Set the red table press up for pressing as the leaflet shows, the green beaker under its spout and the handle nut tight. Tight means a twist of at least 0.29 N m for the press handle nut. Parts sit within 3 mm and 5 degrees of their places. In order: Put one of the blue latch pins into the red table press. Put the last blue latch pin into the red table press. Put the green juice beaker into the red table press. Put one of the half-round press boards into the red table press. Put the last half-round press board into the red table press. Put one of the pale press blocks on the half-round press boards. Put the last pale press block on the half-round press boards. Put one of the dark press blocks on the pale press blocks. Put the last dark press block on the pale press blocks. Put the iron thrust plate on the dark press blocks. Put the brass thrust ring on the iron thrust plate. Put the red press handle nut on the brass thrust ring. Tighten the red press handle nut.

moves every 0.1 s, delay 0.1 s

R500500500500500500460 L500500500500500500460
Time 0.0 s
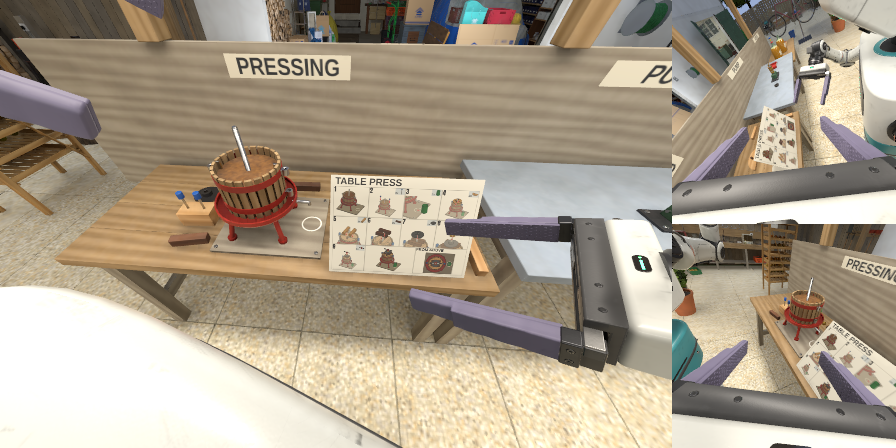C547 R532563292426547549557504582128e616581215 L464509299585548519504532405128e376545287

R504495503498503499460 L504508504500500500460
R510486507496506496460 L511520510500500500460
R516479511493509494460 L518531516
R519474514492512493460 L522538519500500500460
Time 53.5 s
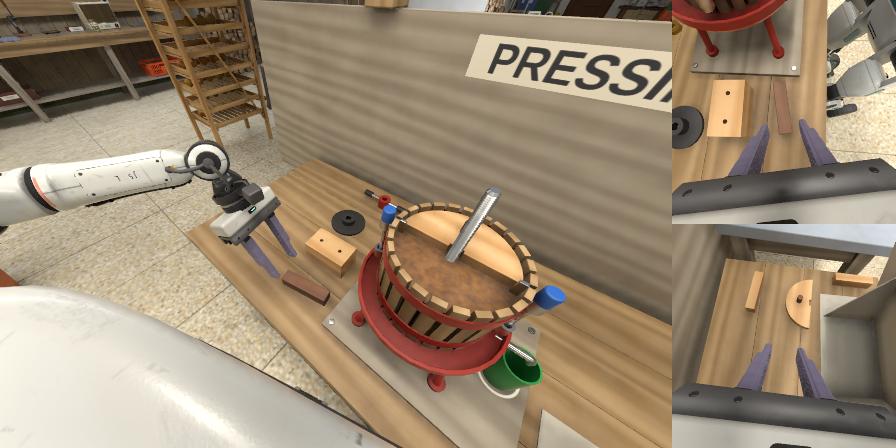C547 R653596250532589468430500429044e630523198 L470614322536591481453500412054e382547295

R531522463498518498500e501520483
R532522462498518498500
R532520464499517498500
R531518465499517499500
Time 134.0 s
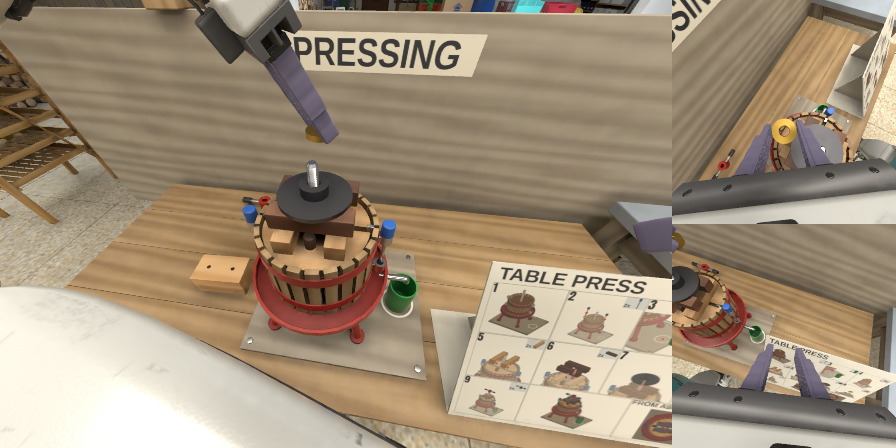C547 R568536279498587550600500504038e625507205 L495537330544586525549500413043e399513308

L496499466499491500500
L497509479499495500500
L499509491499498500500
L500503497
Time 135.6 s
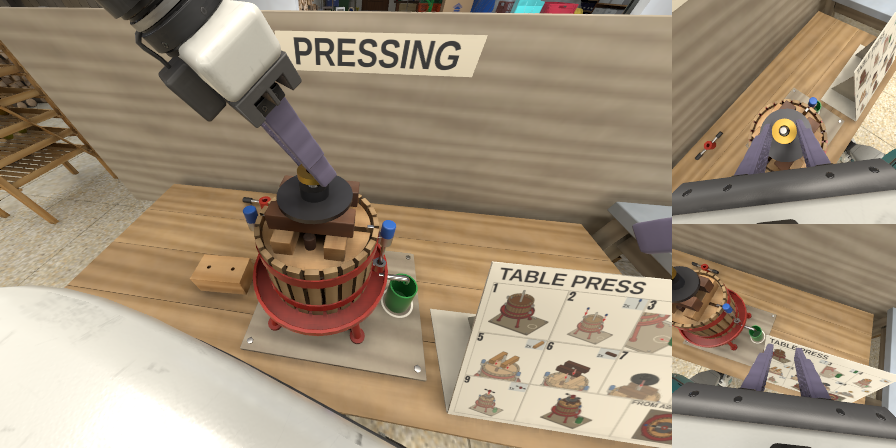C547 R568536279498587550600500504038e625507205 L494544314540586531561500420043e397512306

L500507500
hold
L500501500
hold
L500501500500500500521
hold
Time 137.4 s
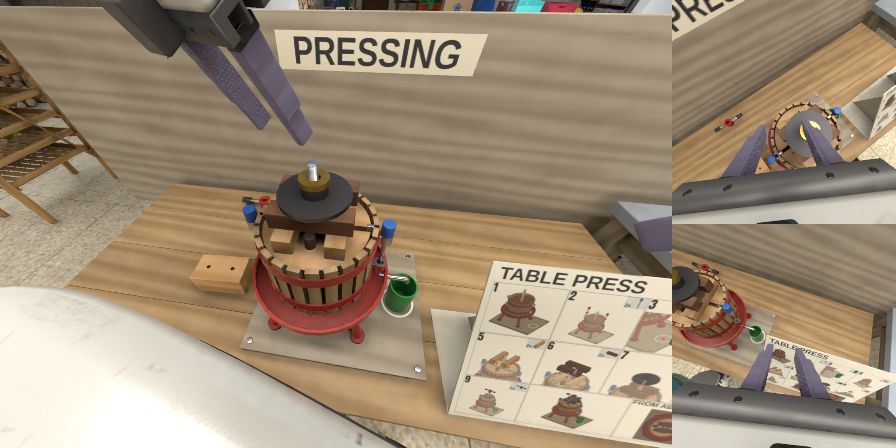C547 R568536279498587550600500504038e625507205 L482534324528587541583500444064e396508303

L484511527501481500500
L484514528500481500500e500502501
L485517528500482500500e499503501
L485520528501482500500
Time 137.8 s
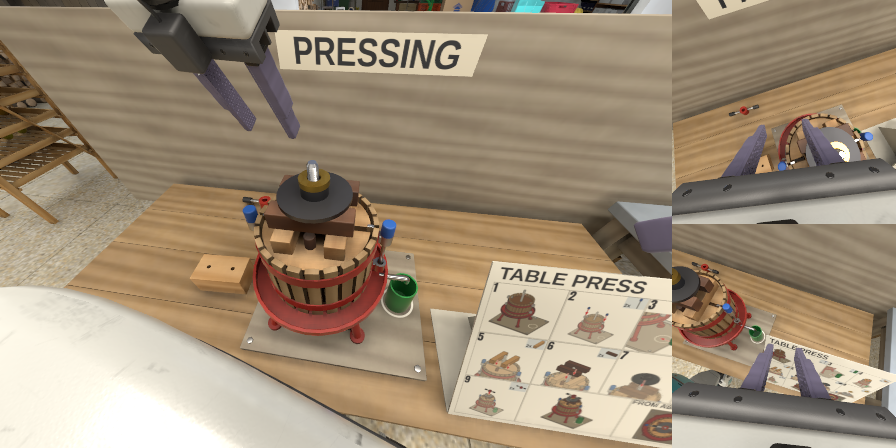C547 R568536279498587550600500504038e625507205 L475540336515587547595500470064e396510304

L485523528501482500500
L486525528500482500500
L486527528500481500500
L487529528501481501500
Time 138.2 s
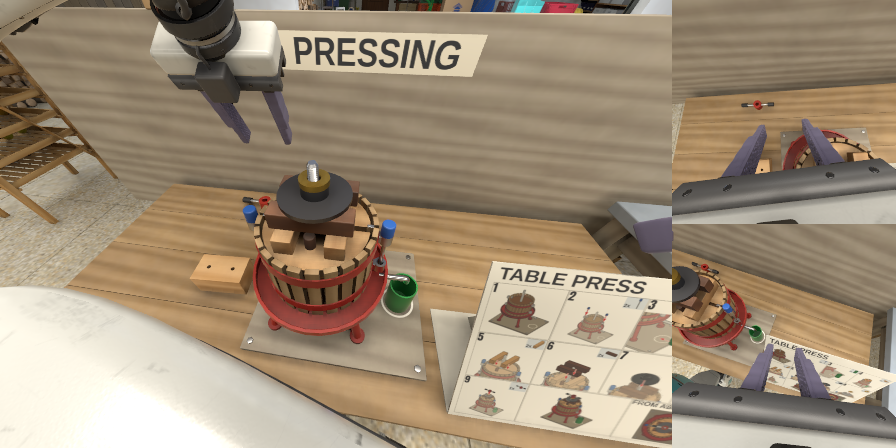C547 R568536279498587550600500504038e625507205 L469550348502587550600500497064e396513305

L487530527501482501500
L487531527500482500500
L488532526500482500500
L488533526501482500500e510506509
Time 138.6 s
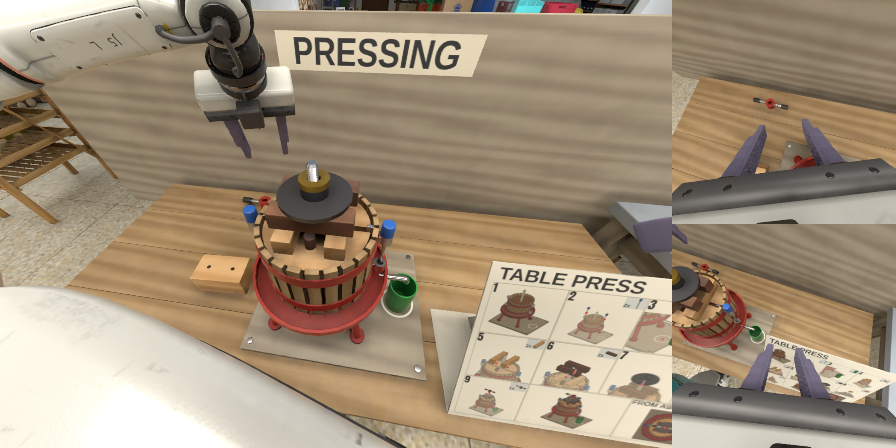C547 R568536279498587550600500504038e625507205 L463564361487587548597501526064e399517309

L488533526501482500500
L489534524500482500500
L490535523500482500500
L490534523501482500500
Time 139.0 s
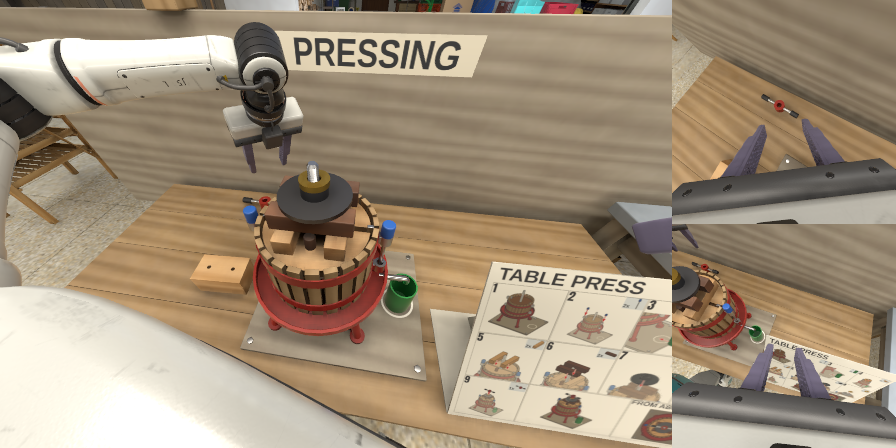C547 R568536279499587550600500504038e625507205 L457579371473587542585501552064e405521314

L490533522501482500500
L490533520501482500500
L491533519501482499500
L492532518500482499500
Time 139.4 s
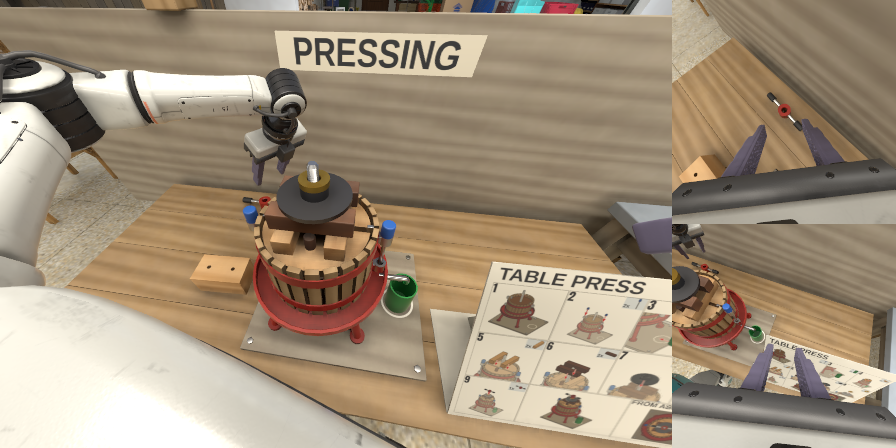C547 R568536279499587550600500504038e625507205 L453594381462586533567501574064e413526319

L492531516500482500500e526512510
L492529515501482500500
L493527514501482500500
L493526511500482500500
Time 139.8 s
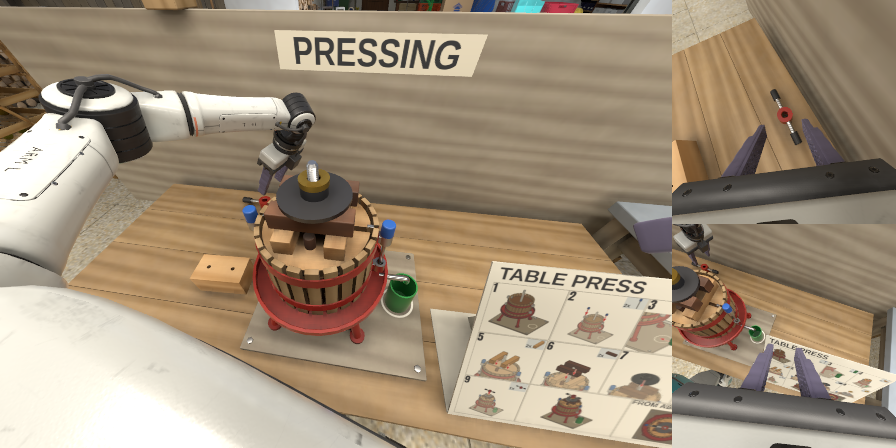C547 R568536279498587550600500504038e625507205 L449607388455587522544500590064e424532324

L495523509501483500500
L496517506501486500500
L497512504501490500500
L498506502500495500500
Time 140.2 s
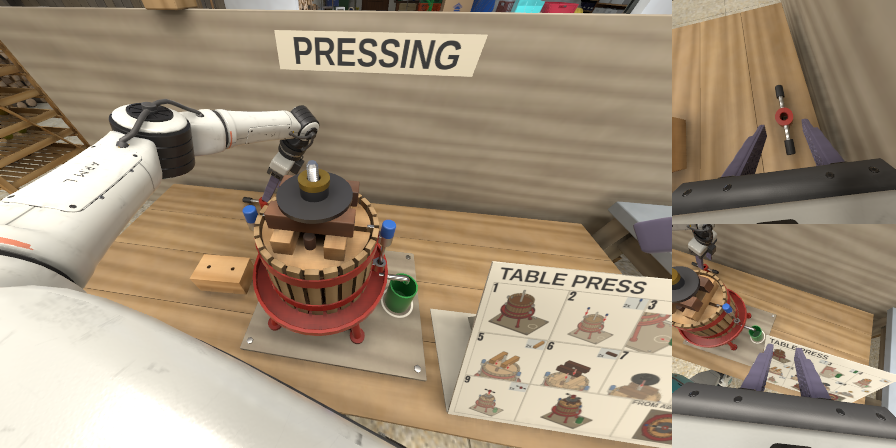C547 R568536279499587550600500504038e625507205 L447617391451586510521501598064e436540326

L499502501500498500500
hold
hold
L495510502
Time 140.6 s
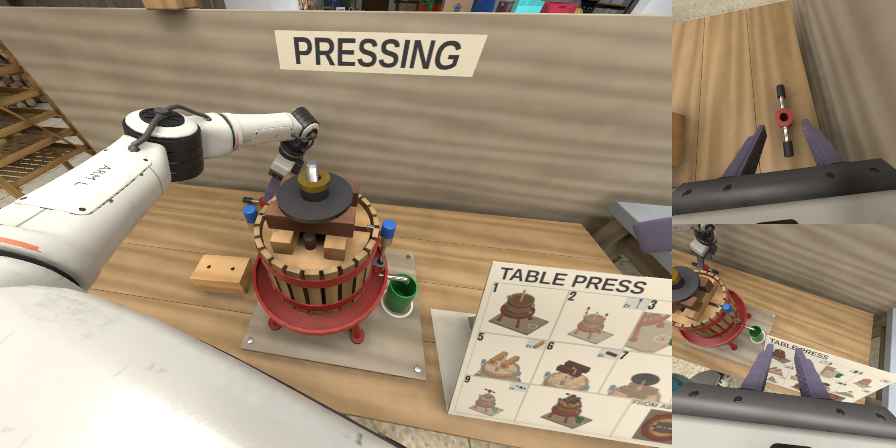C547 R568536279498587550600500504038e625507205 L447618392450586508518501598064e439542326

L489519503501501499500
L486523503
L486521503
L490519502
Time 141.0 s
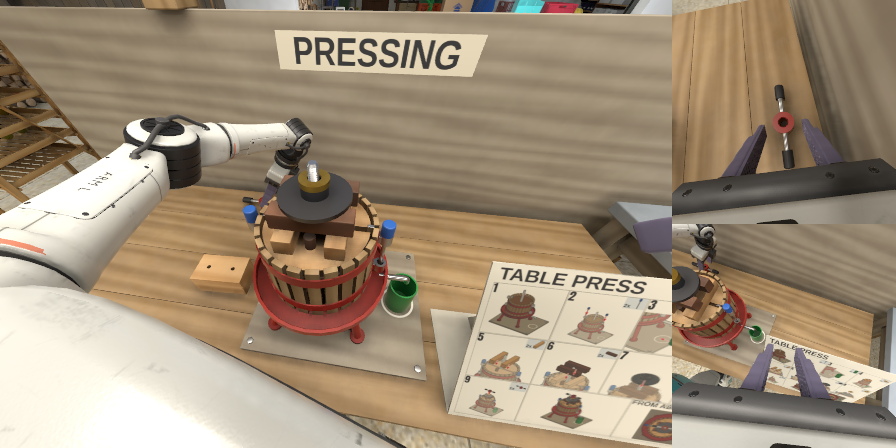C547 R568536279498587550600500504038e625507205 L442626393451587509518500598064e437545326

L492515502
L496508501
hold
L500500500
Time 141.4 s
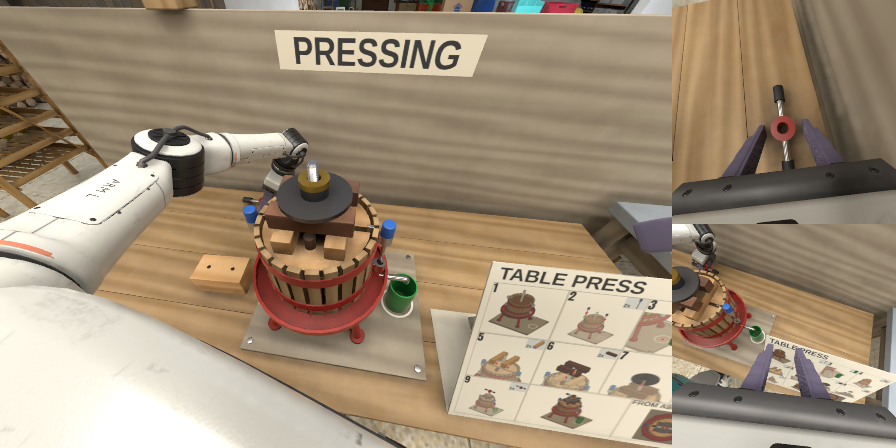C547 R568536279498587550600500504038e625507205 L439631393451587510518500598064e437548325

hold
L500500500500500500460
L500500500500500500460
L500500500500500500460
hold
L500500500500500500460
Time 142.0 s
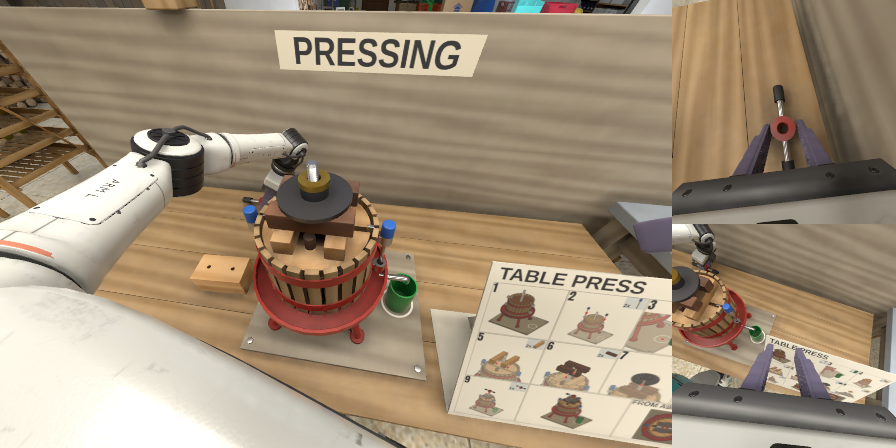C547 R568536279498587550600500504038e625507205 L439631394451587510518499598040e437548325

L500500500500500500490
L501498500500500500490
L504487497500501500490
L508475494500503500500
L518468486500506500500
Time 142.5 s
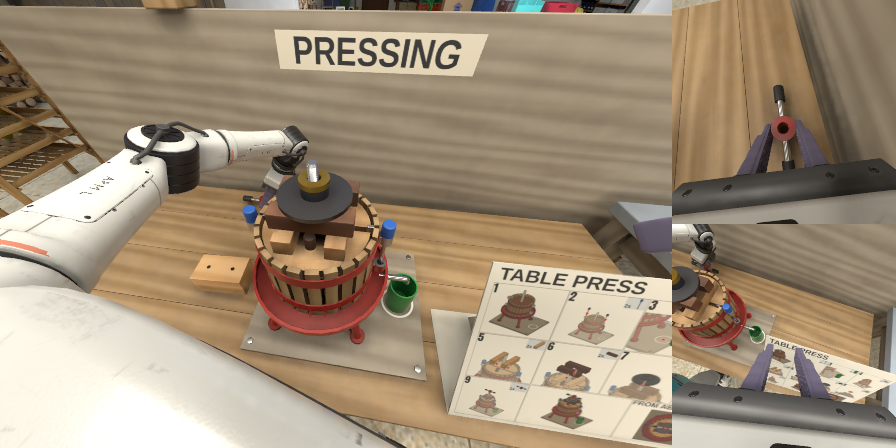C547 R568536279498587550600500504038e625507205 L440627392451587510520499598040e436547325

L528466478499509500500
L532464477499511501500
L531462479500512501500
L530460481500513500500
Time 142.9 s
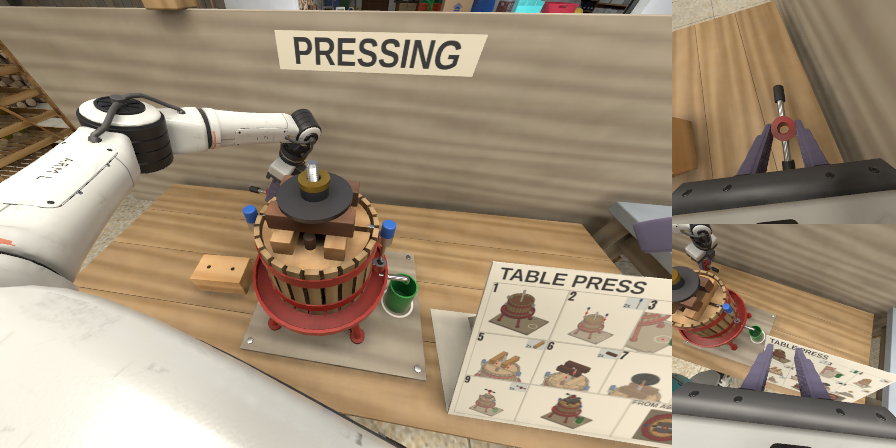C547 R568536279498587550600500504038e625507205 L452613384453587517534500594040e429538325

L529458482499513500500
L527456484499514500500e501475498
L526454486500514500500
L524453487500514500500
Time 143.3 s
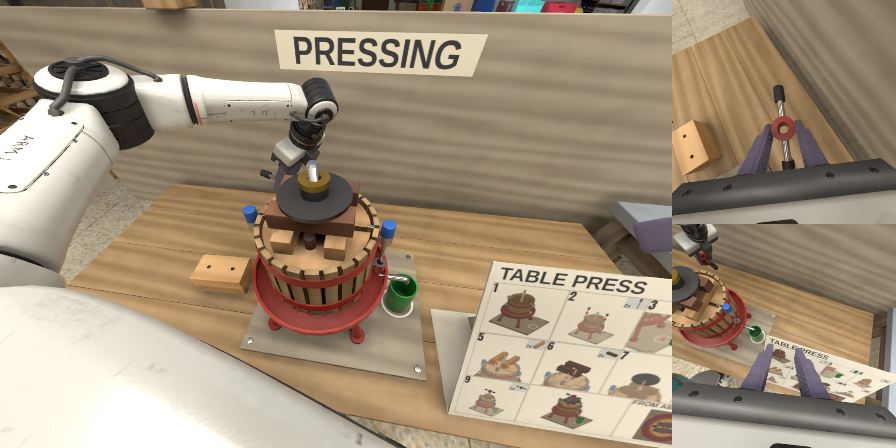C547 R568536279498587550600500504038e625507205 L464594377458587527553500585040e427528324

L522452487499515501500
L520452487499516501500
L519452486500516500500e499469491
L517452484500515500500e498465488
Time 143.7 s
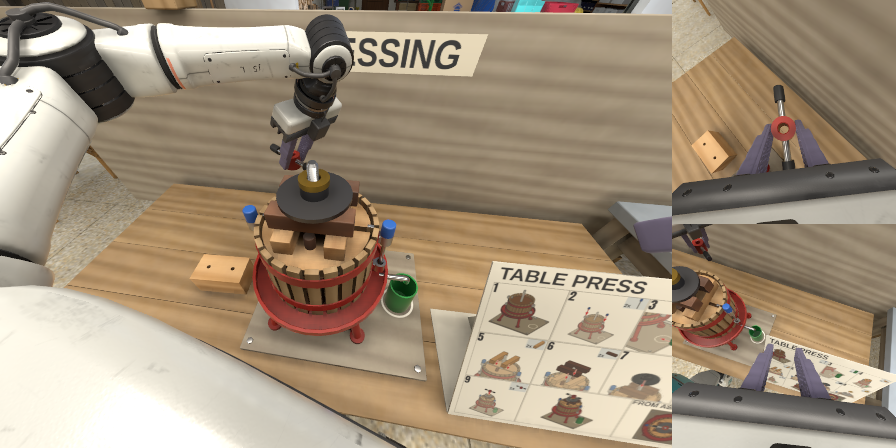C547 R568536279498587550600500504038e625507205 L474574371465587535572500570040e427518322

L516452482500516500500e497465486
L515454478500516500500e496469485
L514456473500515500500e495469483
L514460468500515500500e494472482
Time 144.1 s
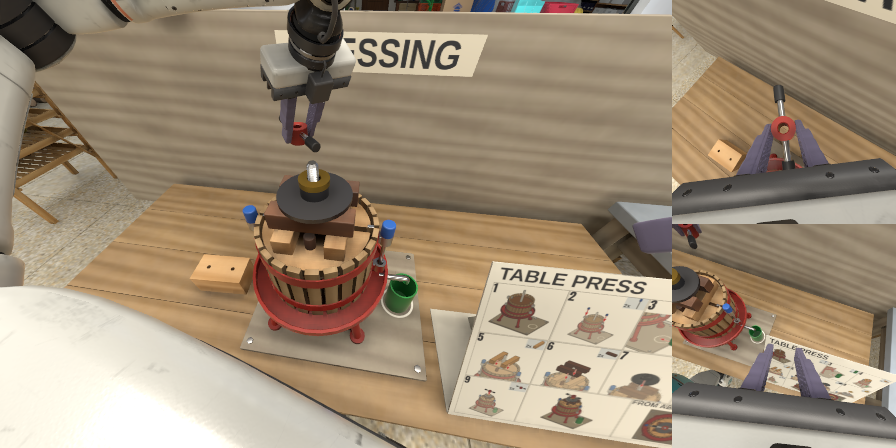C547 R568536279498587550600500504038e625507205 L481553362475587543586500550040e425503316

L513465463500514500500e494472480
L512471458500513500500e494476481
L511475455500512500500e495477480
L510480453500511500500e496477479
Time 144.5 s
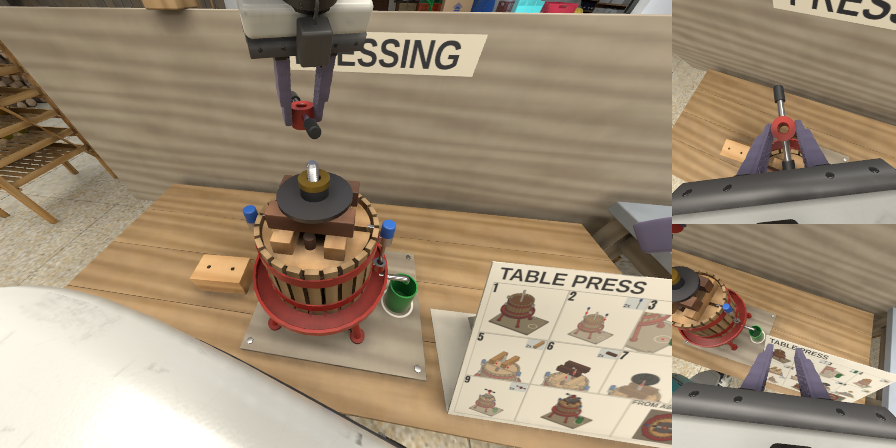C547 R568536279498587550600500504038e625507205 L486539345485586548595500531040e423491308

L510485451499510500500e499481482
L510490450499508500500e502485486
L509494451500507500500e505487488
L507501462500505500500e505491492
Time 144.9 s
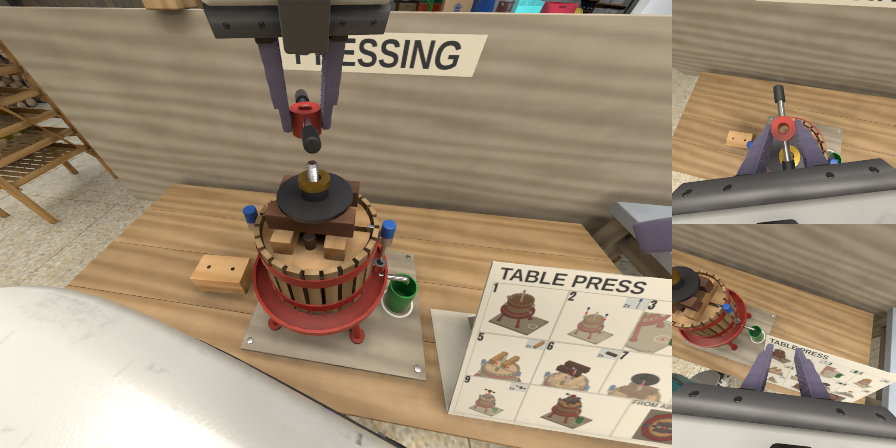C547 R568536279498587550600500504038e625507205 L491533323492586550599500517040e422483300

L505508475499503500500e504496496
L503507488
hold
hold
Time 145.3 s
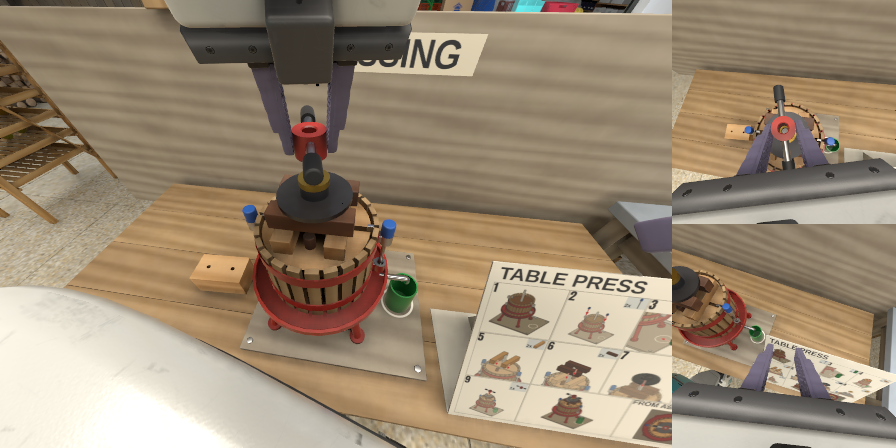C547 R568536279498587550600500504038e625507205 L492535314494587549599500512040e423480297

hold
L500502500
L500505500
L500506500
L500506499
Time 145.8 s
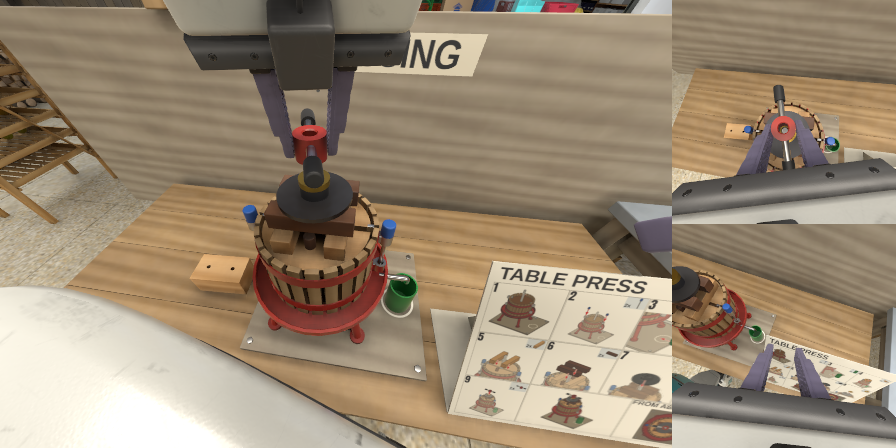C547 R568536279498587550600500504038e625507205 L492536314494587549599500512040e423480298

L500505499
L500505500
L500505500
L500505500
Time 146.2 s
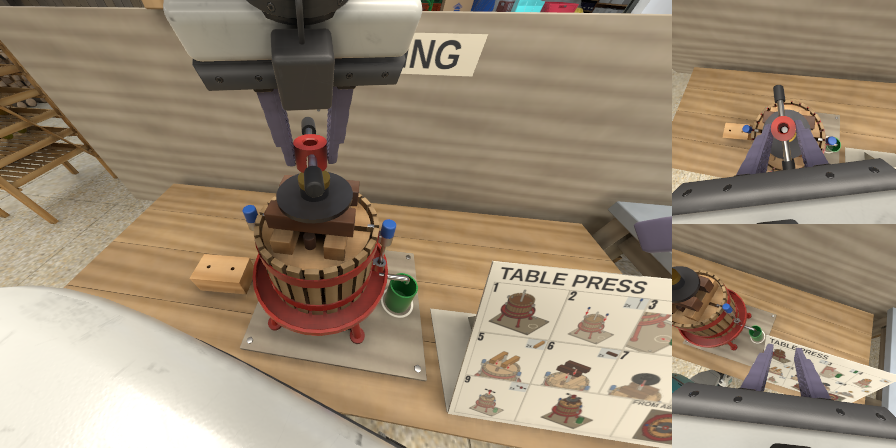C547 R568536279498587550600500504038e625507205 L492539314494587549599500512040e424481298

hold
L500500499500500500500
hold
hold
L500500499500504500500
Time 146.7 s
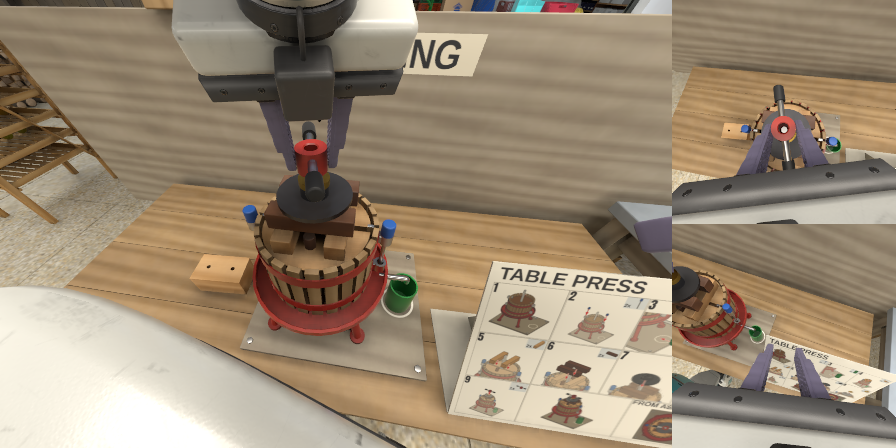C547 R568536279498587550600500504038e625507205 L492540314494587549599500513040e424481299

L500500499500509500500
L500500499500513500500
L501500499500515500500
L501500499500517500500
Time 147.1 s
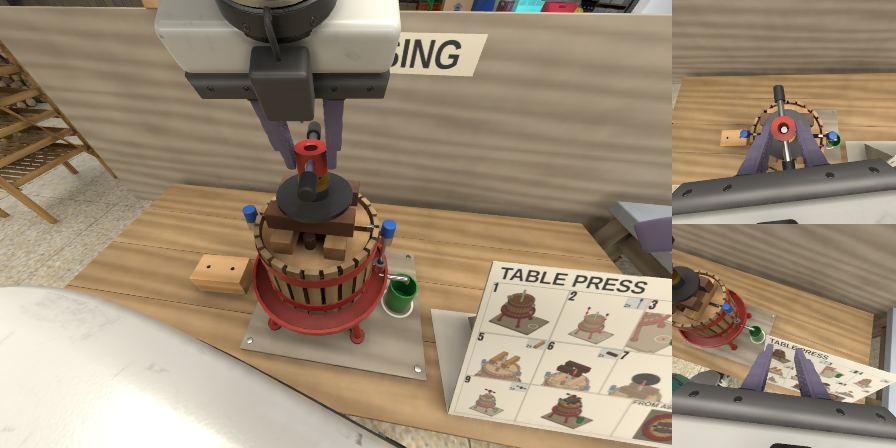C547 R568536279498587550600500504038e625507205 L492540314501587550600500498040e420484300

L501500499500518500500
L500500499500517500500
L500500499500517500500
L500500499500517500500e481514501
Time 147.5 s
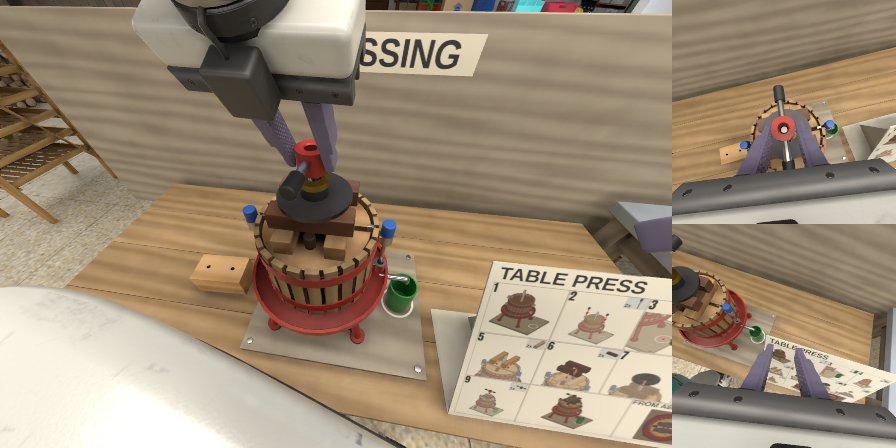C547 R568536279498587550600500504038e625507205 L493540314514587548596500472040e412489301

L500500499500517500500
L500500499500517500500
L500500499500518500500
L500500499500518500500
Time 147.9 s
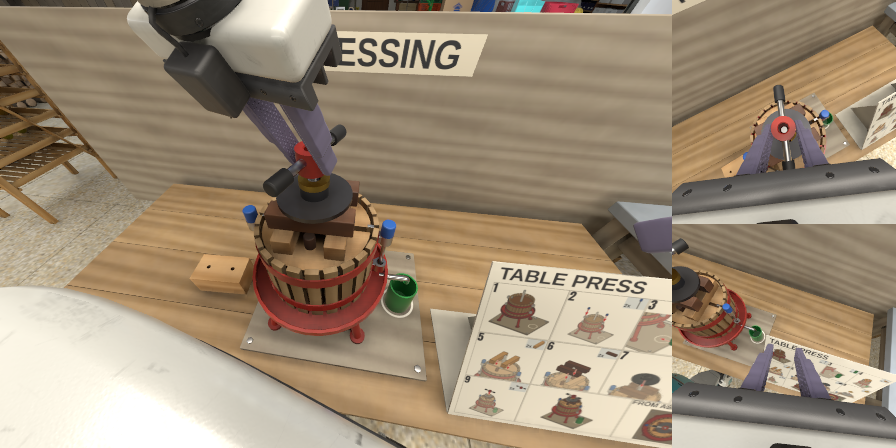C547 R568536279498587550600500504038e625507205 L493541314526587543586500448040e405496302

L500500499500517500500
L500500499500516500500
L500500499500516500500
L500500499500513500500
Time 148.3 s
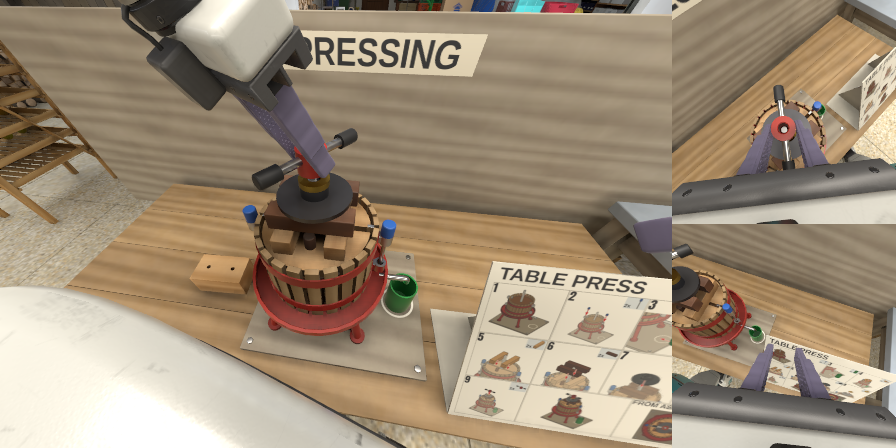C547 R568536279498587550600500504038e625507205 L493541314536587535569500428040e398504302

L500500499500509500500e494505498
hold
L500500499500501500500
hold
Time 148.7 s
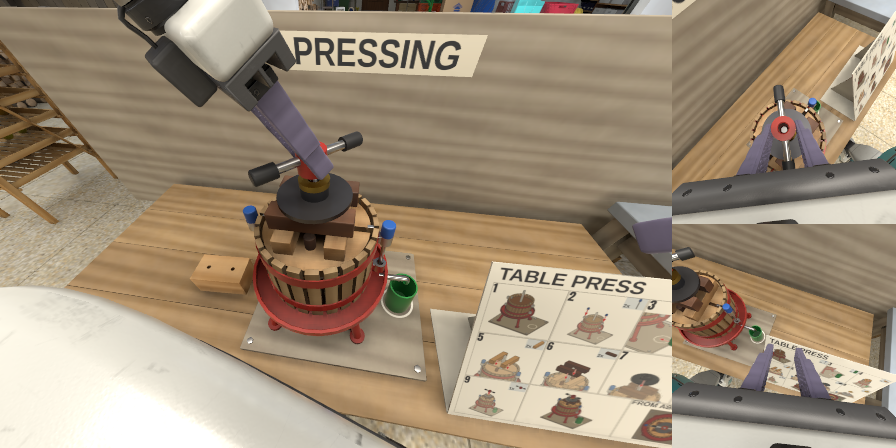C547 R568536279498587550600500504038e625507205 L493541314540587530561500420040e396507302

hold
L500499500
hold
hold
hold
L500500500500500500512
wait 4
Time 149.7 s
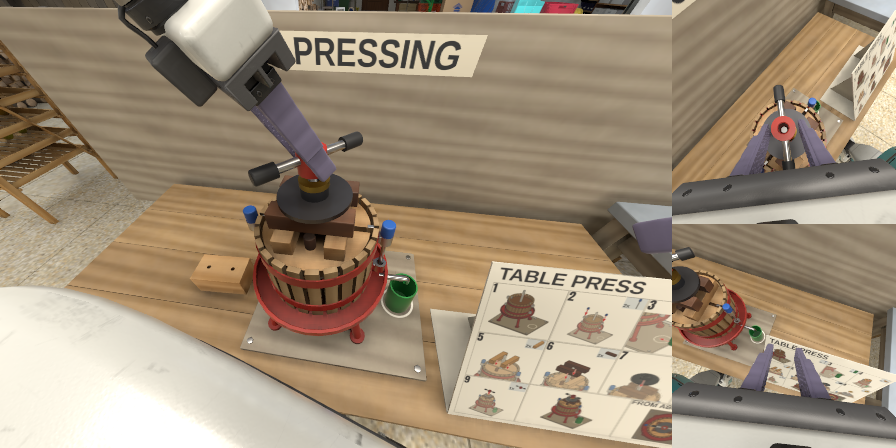C547 R568536279498587550600500504038e625507205 L493541314540586530560500420052e396507302

hold
L500496499
L500486499
L501480495499498500500
L502484487499493501500
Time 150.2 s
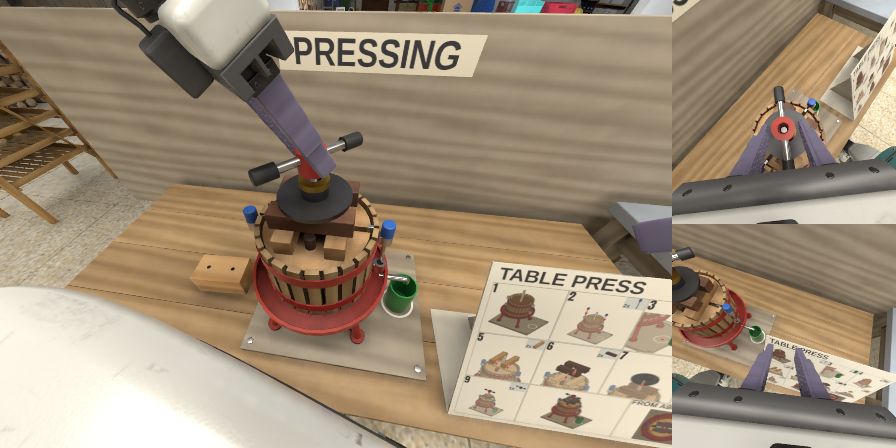C547 R568536279498587550600500504038e625507205 L493538314540587530560500420052e396506302

L504491478499489502500
L505496473499487501500
L505498474499488501500
L504499478499490501500
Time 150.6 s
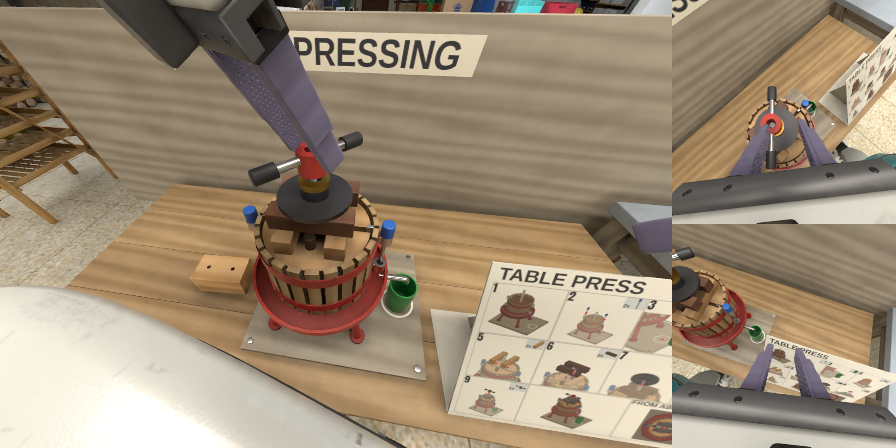C547 R568536279498587550600500504038e625507205 L494533305534588534572500430052e402497301

L503500484499492501500
hold
L500500499
hold
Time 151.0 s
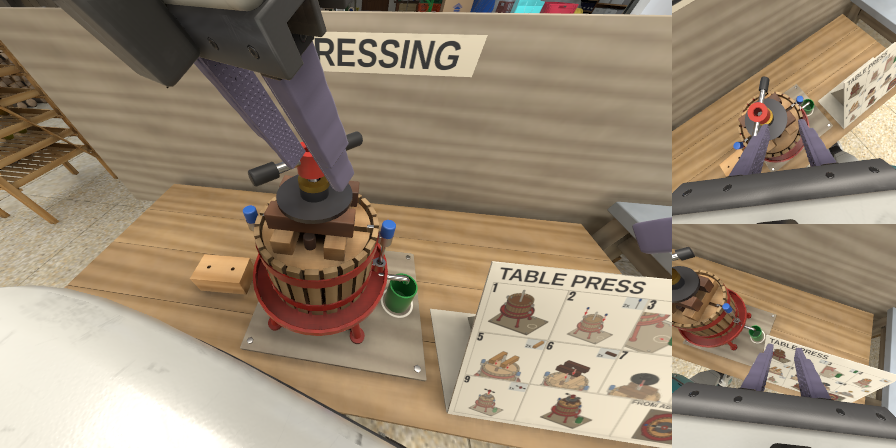C547 R568536279498587550600500504038e625507205 L496533298528588537579500439052e408490299

L500500500
L500503500500500500460
L500511500500499500460e497501499
L499517500500499500460e496503500
